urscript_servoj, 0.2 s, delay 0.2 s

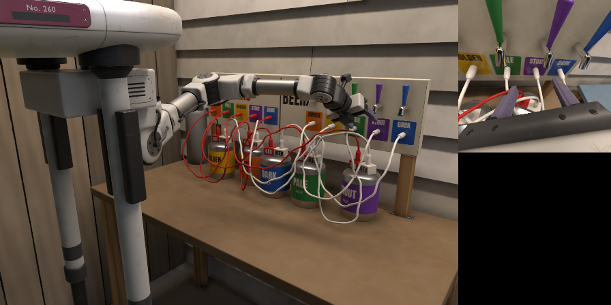R joints -21 105 88 96 130 66 -100, 889 -291 329, 83 -20 -52, 1 -93 38, 70. Torso joints 638. Base. Camera -215 -724 539, 71 65 -27, 67 -74 -1
servoj([-0.3712, 1.8386, 1.5411, 1.6727, 2.2679, 1.1461, -1.7481])
rq_move(94)
set_torso([0.638])
set_base([0.000, 0.000, 0.0000])

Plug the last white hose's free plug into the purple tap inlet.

servoj([-0.5335, 1.8786, 1.3910, 2.0115, 2.2142, 1.3310, -1.8463])
